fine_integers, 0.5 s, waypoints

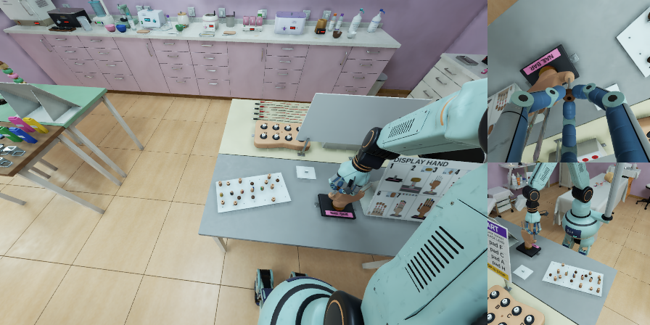R 376 -133 188, -1 0 -100, 88 48 0, 12, tips 0 -13 146, 12 7 146, -13 8 146. Base. Camera 45 216 763, 59 5 -81, 9 -100 0
37649,-13288,18847,-15951,-27006,42,1249,0,-1343,14577,1239,658,14582,-1286,824,14564,0,0,0

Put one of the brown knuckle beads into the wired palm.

37626,-13282,16327,-15949,-27005,42,0,0,-843,14377,542,356,14283,-583,325,14163,-5,13,0
